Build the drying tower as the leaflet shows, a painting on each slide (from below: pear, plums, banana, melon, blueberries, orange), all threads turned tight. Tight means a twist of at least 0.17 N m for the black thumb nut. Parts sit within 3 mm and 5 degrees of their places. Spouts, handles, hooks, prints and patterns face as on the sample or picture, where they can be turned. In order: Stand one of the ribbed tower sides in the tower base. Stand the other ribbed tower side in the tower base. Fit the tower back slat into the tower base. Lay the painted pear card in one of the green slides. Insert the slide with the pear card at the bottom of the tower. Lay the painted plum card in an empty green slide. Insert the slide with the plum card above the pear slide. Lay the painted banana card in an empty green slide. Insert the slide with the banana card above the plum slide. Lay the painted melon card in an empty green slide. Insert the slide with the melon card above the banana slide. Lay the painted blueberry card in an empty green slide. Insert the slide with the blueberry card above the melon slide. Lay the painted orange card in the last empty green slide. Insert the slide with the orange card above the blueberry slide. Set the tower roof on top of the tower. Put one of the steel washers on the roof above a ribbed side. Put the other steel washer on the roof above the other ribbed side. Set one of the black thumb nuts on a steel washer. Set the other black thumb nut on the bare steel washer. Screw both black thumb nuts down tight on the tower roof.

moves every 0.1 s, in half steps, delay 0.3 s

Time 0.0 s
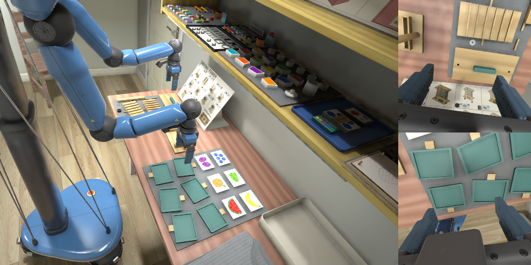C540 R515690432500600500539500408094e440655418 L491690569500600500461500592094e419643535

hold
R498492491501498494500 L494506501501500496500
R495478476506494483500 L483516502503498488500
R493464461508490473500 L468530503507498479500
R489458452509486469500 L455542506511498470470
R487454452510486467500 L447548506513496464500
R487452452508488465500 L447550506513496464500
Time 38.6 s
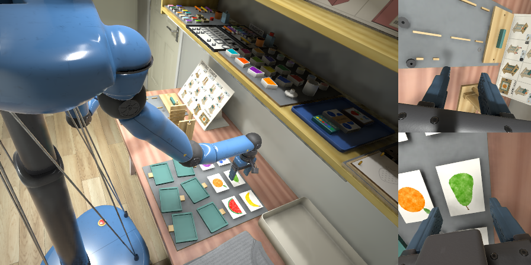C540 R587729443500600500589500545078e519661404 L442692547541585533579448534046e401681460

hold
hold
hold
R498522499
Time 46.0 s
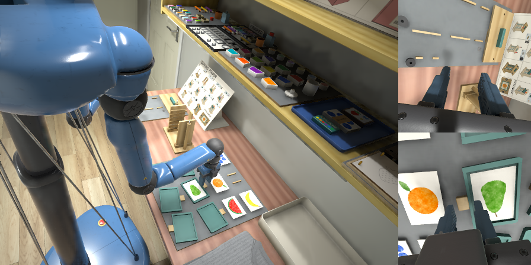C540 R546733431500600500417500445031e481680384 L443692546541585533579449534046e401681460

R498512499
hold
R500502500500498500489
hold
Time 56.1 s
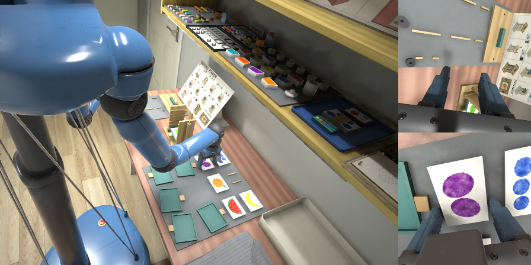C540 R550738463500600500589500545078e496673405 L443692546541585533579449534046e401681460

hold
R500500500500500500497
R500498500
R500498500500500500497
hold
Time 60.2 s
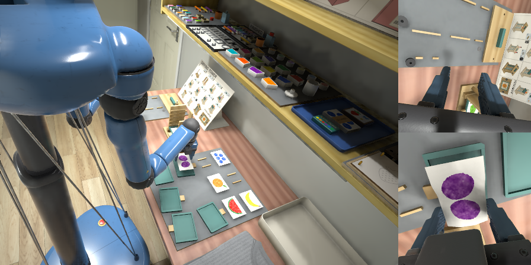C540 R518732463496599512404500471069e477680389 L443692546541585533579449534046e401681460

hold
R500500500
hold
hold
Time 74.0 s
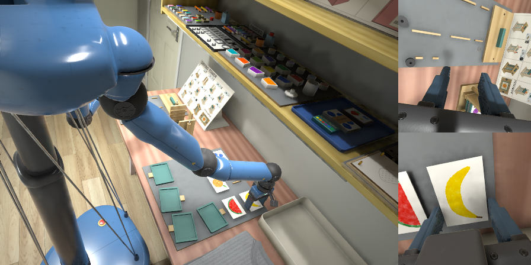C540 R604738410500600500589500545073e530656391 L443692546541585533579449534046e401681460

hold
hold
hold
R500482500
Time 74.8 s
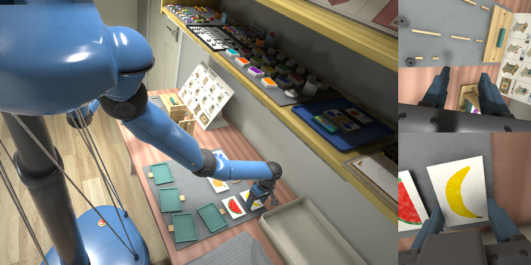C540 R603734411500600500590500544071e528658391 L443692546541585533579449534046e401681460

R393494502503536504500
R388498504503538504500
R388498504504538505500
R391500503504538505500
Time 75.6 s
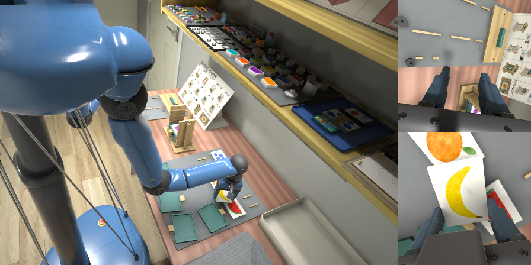C540 R560731412498600505600503495071e487679382 L443692546541585533579449534046e401681460

R391498503504538505500
R392498501504538505500
R393498502504538505500
R392498504504538505500
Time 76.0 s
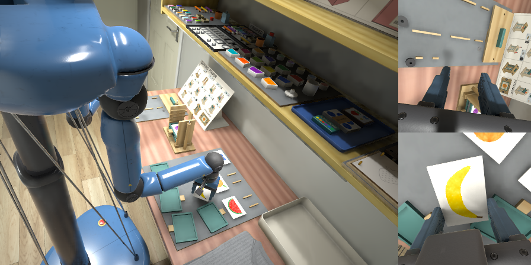C540 R533730412497600509593506463071e465681374 L443692546541585533579449534046e401681460

R397498504503534504500
R424500501503526504500
R456500501503522504500
R481500501501548507500
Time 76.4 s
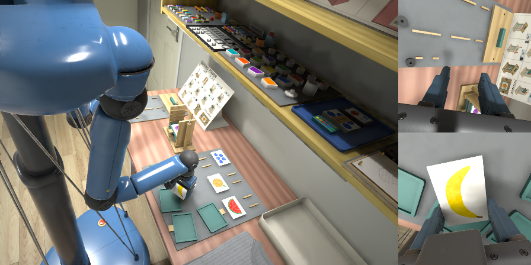C540 R512729413498599511580508441071e448678361 L443692546541585533579449534046e401681460

R496500500499578511500
R502500501498592512500
R502500501498594512500
R500500500498594512500
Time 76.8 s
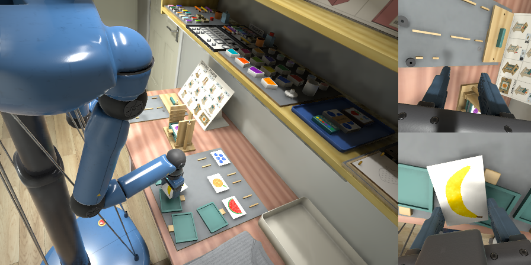C540 R506729413498599512545512411071e444676357 L443692546541585533579449534046e401681460

R500500500498596512500
R500500500498596512500
R500500500498594512500
R500500500498594512500
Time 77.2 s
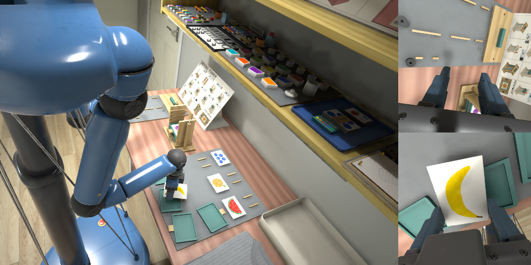C540 R506729413497599512482512402071e445676357 L443692546541585533579449534046e401681460

R500500500498596512500
R500500500496596511500
R500498500497588510500
R500498500499554506500
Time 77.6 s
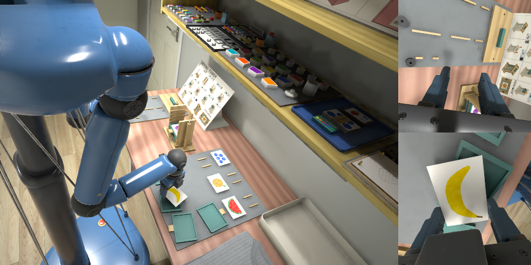C540 R506730413497599512415504447071e445676357 L443692546541585533579449534046e401681460

hold
R500500500500502500500
hold
R498504499
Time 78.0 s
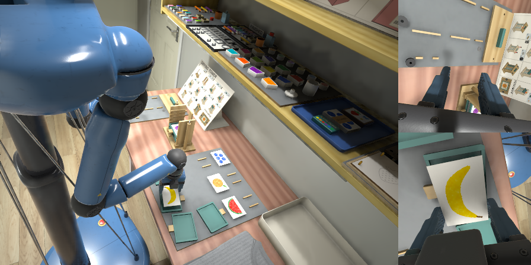C540 R506729413497599512402500478071e445676357 L443692546541585533579449534046e401681460

R500518500497500496500
R499532502494500494500
R499532502
R500522500498500499505
R500510500
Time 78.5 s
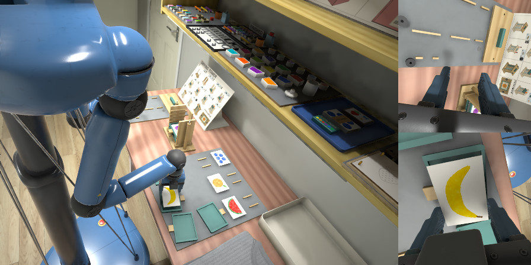C540 R506732413499599511402501478071e445676356 L443692546541585533579449534046e401681460

R500502500
hold
hold
hold
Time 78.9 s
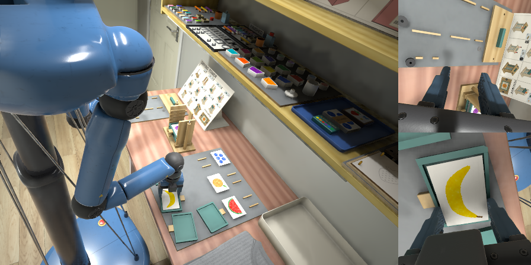C540 R506736413500600509402502478071e446676356 L443692546541585533579449534046e401681460

hold
hold
R516482495496500500500
R537468491492502498460
R562478487486502497460
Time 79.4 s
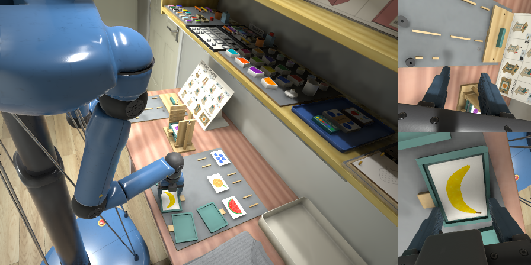C540 R506736413500600509402502478076e446676356 L443692546541585533579449534046e401681460

R575494485481500496460
R552500490488500498500
R518500496494500499500
R501500498498500499470
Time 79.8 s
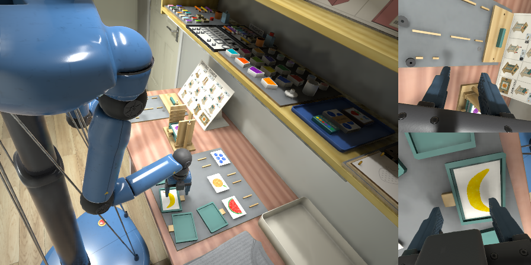C540 R518732411502600500402502479076e453679364 L443692546541585533579449534046e401681459

hold
hold
hold
hold
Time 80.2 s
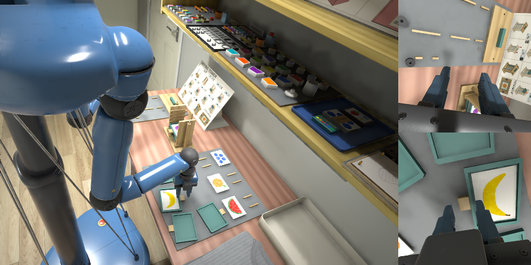C540 R521732410502600497402501479036e454680366 L443692546541585533579449534046e401681460

hold
hold
hold
R500514500503500502500
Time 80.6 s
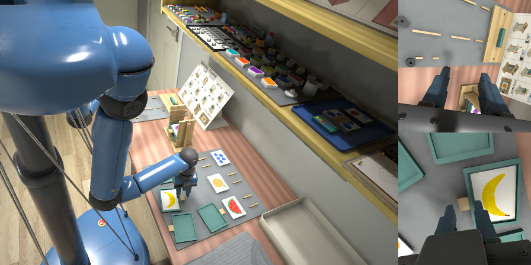C540 R521732410502600497402502479032e454680366 L443692546541585533579449534046e401681460

R502530501507500504500
R502530501
R500522500
R500512500
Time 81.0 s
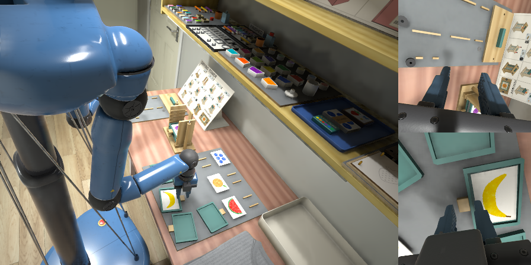C540 R521736410500600500402500479032e454680366 L443692546541585533579449534046e401681460

hold
R500502500500500500489
hold
hold
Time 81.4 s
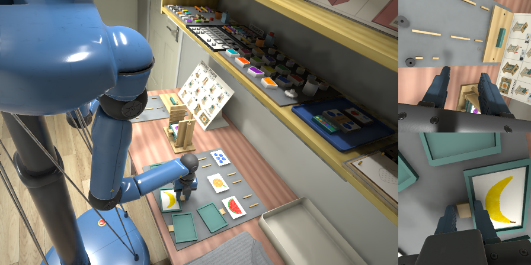C540 R521738410501600500402501479031e454680366 L443692546541585533579449534046e401681460

hold
hold
hold
R500502500500500500494
hold
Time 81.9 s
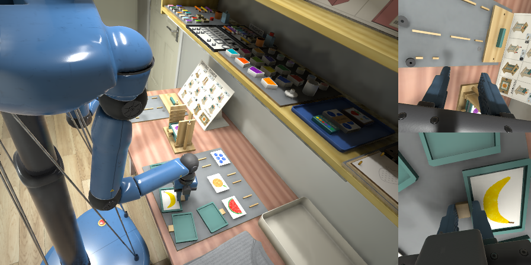C540 R521738410500600500402500479025e454680366 L443692546541585533579449534046e401681459

hold
R500490500
R497476505500498500500
R483468530500488500500
R468466558500476500500
R456470578500468500500
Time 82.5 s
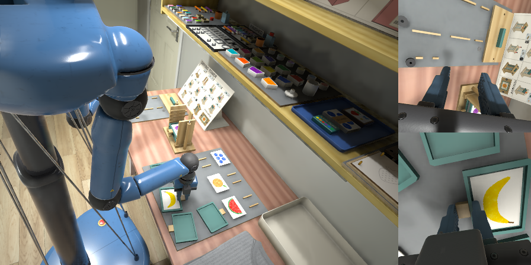C540 R520735411500600500403500477025e454680366 L443692546541585533579449534046e401681460

R449474591502464501500
R445478593501462503500
R445480593499462502500
R446478596500462500500
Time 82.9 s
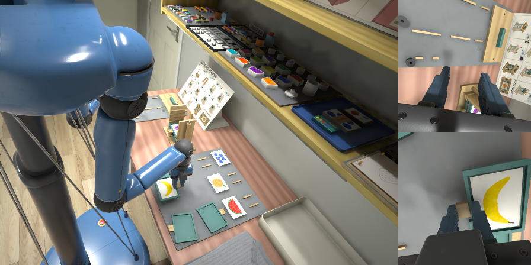C540 R510729429501600500412501453025e460680366 L443692546541585533579449534046e401681460

R446478596501462503500
R447478594501462503500
R447478594502462501500
R446478596502460501500
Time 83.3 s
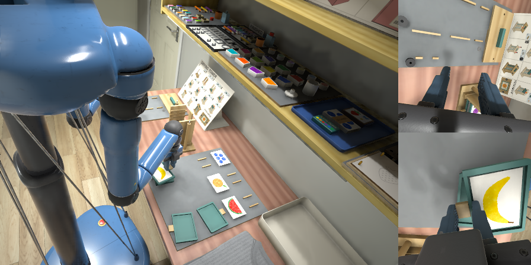C540 R500725448501600500426500433025e469681376 L443692546541585533579449534046e401681460

R446478596499462502500
R447478594499462502500
R447478594502462501500
R447476594502462501500
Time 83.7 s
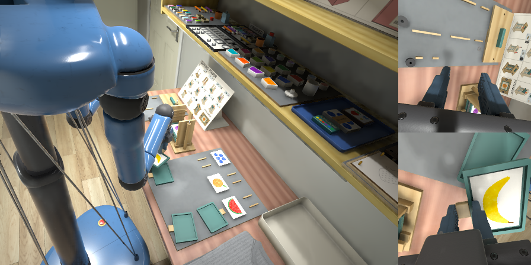C540 R486719471500600499452500412025e472680393 L443692546541585533579449534046e401681460

R450478589502464501500
R464484565502474501500
R478490538500478500500
R491494516500454500500
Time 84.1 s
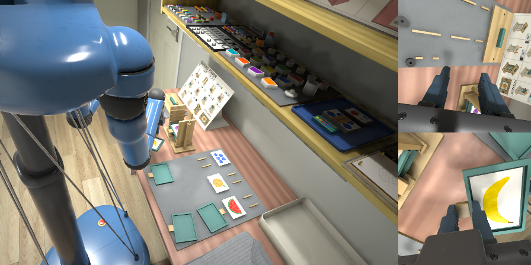C540 R475715491500600500478500402025e471674411 L443692546541585533579449534046e401681459

R499498502500424500500
R501500498500410500500
R501500498500408500500
R500498500500408500500
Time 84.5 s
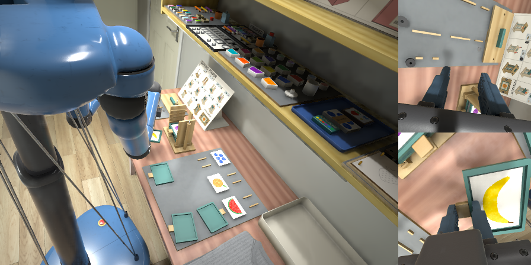C540 R473714494500600500513500401025e470672416 L443692546541585533579449534046e401681459

R500498500500408500500
R500500500500408500500
R500500500498406499500
R501500498498406499500
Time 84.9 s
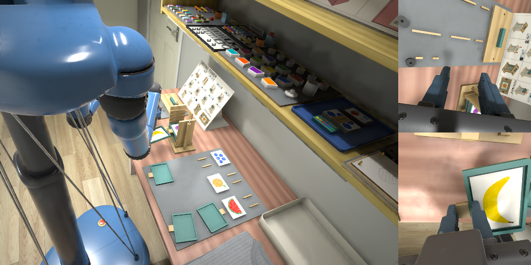C540 R473714494500600500574500433025e470672416 L443692546541585533579449534046e401681460

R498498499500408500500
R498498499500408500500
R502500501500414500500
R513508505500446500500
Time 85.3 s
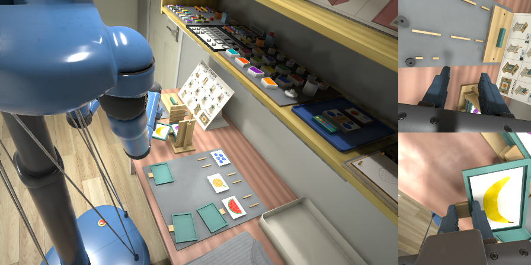C540 R473714494500600500600500507025e470672416 L443692546541585533579449534046e401681460

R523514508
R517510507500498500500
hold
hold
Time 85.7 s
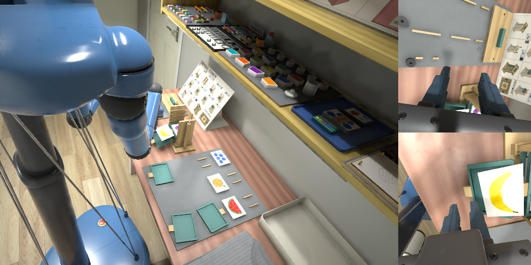C540 R476716495500600500592500539019e471672417 L443692546541585533579449534046e401681460

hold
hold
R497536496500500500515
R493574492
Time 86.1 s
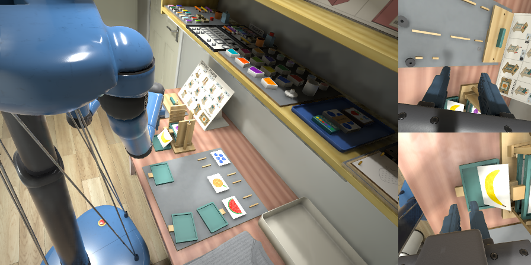C540 R477716496500600500592500539019e472672417 L443692546541585533579449534046e401681460

R492586489
R493578492499500502500
R494548494
R497514498500500500500
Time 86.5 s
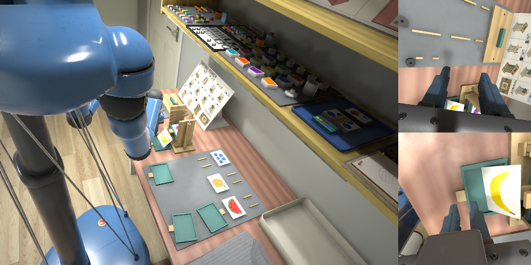C540 R476729494500600500592500539019e471673415 L443692546541585533579449534046e401681460

hold
hold
hold
hold
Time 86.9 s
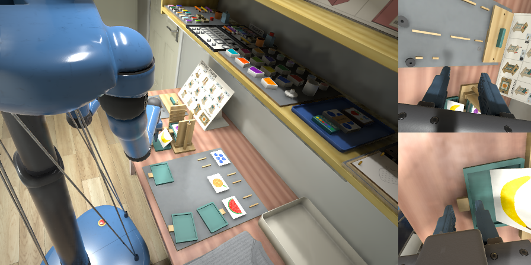C540 R475735494499600499592501539034e471673414 L443692546541585533579449534046e401681460

R503510499501500498500
R503520499
R500522500
R497518501
R496510500
R493502496
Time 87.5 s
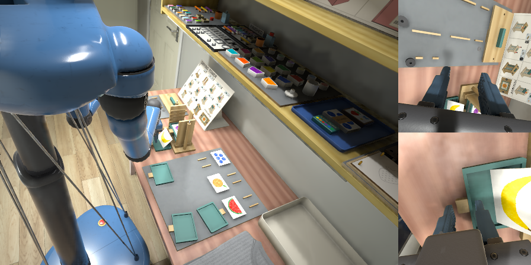C540 R475739493500600499592500539034e471673414 L443692546541585533579449534046e401681460

R490500494
R490500494
R491498495
R490498497
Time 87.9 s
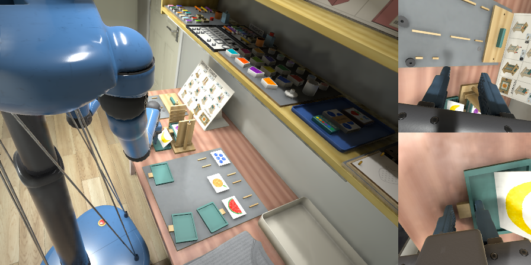C540 R474740493500600500592500539034e470673414 L443692546541585533579449534046e401681460

R489500496
R490500494
R491500495
R493500496
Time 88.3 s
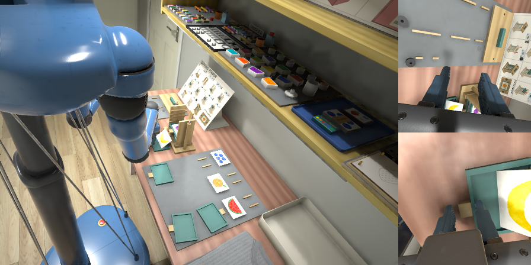C540 R472740492500600500592500539034e470674413 L443692546541585533579449534046e401681460

R495500497
hold
hold
hold
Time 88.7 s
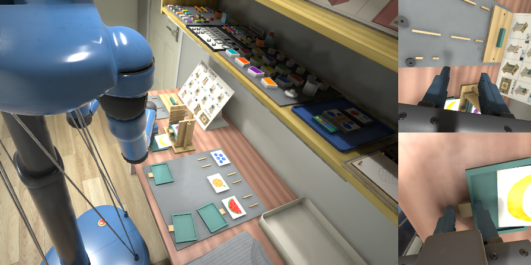C540 R470740491500600500592500539034e469674412 L443692546541585533579449534046e401681460

R505488503501500498538
R510480506
R523488513502500497500
R532500516504500493500
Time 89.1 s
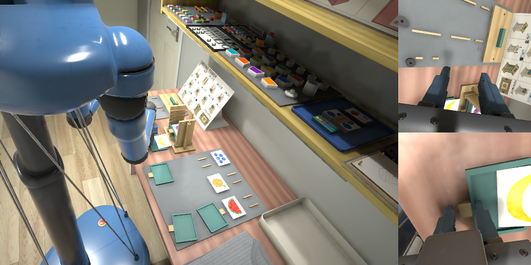C540 R470739492501600500592499539034e469674412 L443692546541585533579449534046e401681460

R522502510
R507502504
R502508501
R498514499500500500492
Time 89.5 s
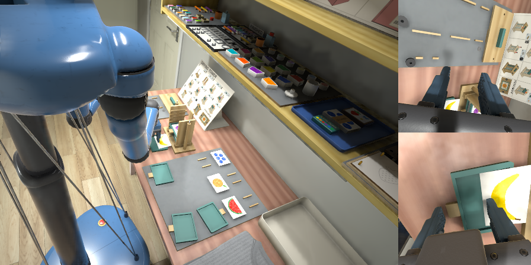C540 R475738494504600502592496539072e470673413 L443692546541585533579449534046e401681460

R497510498
R493504496500500500484
R491500495
R492500493499500502484
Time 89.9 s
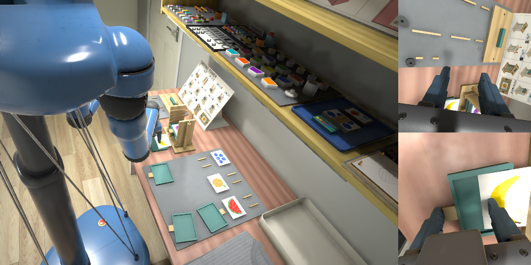C540 R475740494504600502592496539072e470673414 L443692546541585533579449534046e401681460

R492500493
R491502495499500502492
R491502495
R493500496
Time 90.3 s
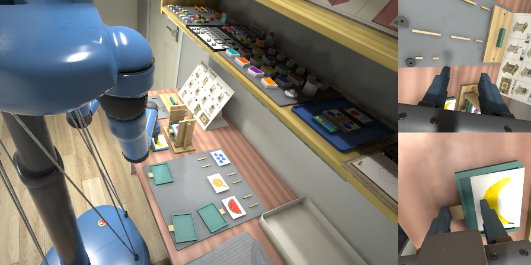C540 R473740493503600501592496539043e470674413 L443692546541585533579449534046e401681460

R496500495
hold
hold
hold
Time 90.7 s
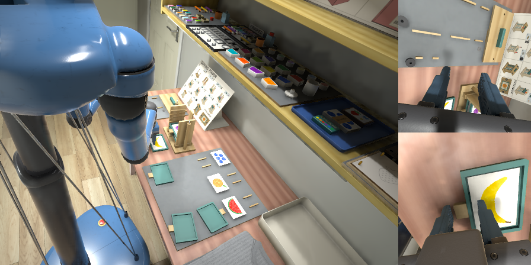C540 R472740492503600501592497539041e469674412 L443692546541585533579449534046e401681460

R503500502
R505498503
R503488502
R505474503
R522452510
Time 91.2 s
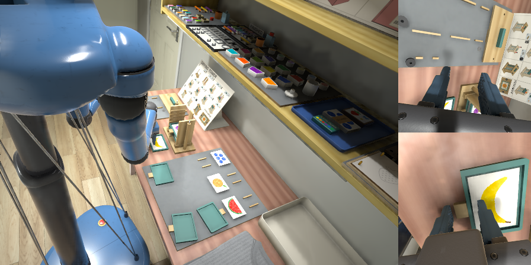C540 R473740492503600501592497539041e470674412 L443692546541585533579449534046e401681460

R542430519499500502492
R554420526
R560424532499498502500
R570452535498498503500
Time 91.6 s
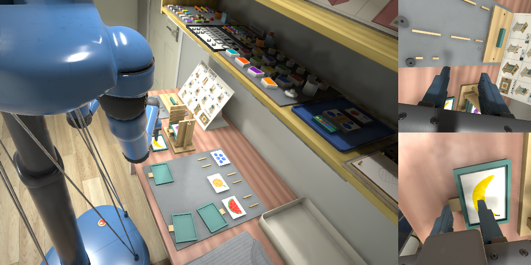C540 R477730495502600501592498539041e471673414 L443692546541585533579449534046e401681460

R576484536
R569500532
R554502526
R529500514
